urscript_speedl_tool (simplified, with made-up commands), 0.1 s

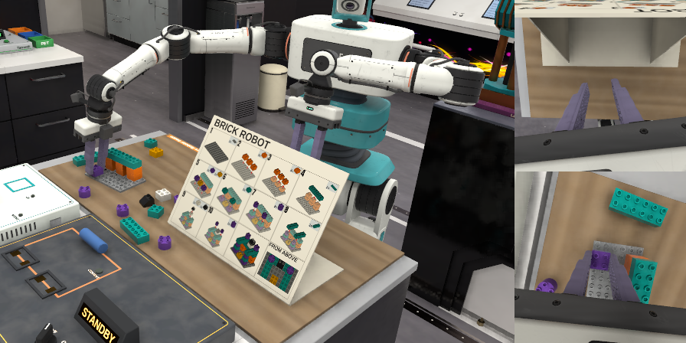R -430 708 1403, -16 98 12, 60 0 80, 31. L 144 561 1167, -12 98 -17, -81 0 59, 41. Base. Camera 748, 3 44 90, 100 -6 0

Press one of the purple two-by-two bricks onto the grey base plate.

right: speedl(in_tool([-0.003, -0.001, 0.040, 0.00, 0.00, 0.00]), a=5)
right: rq_move(226)
left: speedl(in_tool([0.000, 0.000, 0.000, 0.00, 0.00, 0.00]), a=5)
left: rq_move(174)
set_base([0.000, 0.000, 0.00])
